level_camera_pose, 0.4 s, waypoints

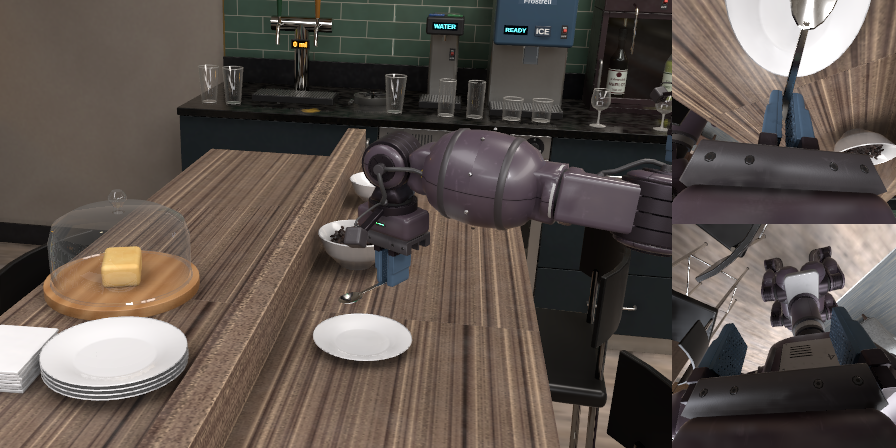R 684 361 1462, 0 100 0, 81 0 59, 94. L 95 456 1073, 5 100 5, -72 0 70, 9. Camera 552, 1 34 94, 100 -2 0
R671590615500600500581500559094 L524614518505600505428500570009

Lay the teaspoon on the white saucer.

L523625518505600505428500569000
